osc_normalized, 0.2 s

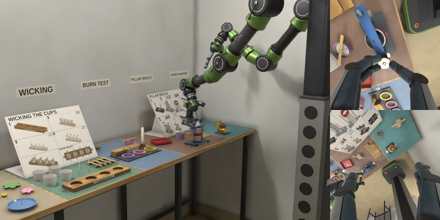R 631 -157 1249, 0 0 -100, -46 -89 0, 126, tips 0 -76 146, 12 74 147, -12 74 147. L 572 146 924, 0 -1 -100, -90 43 0, 16, tips 0 17 144, 12 -15 146, -12 -16 146. Base. Camera -832 1828 1426, 68 -71 -19, -72 -70 0

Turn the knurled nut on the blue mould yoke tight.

[0.000, 0.000, 0.000, 0.000, 0.000, 0.000, -1.00, 0.000, 0.000, 0.000, 0.000, 0.000, 0.000, 0.000, 0.000, 0.000, -0.001, 0.004, 0.001, -0.006, -0.008, -0.571, 0.99, 0.000, 0.000, 0.000, 0.000, 0.000, 0.000, 0.000, 0.000, 0.000, 0.000, 0.000, 0.000]
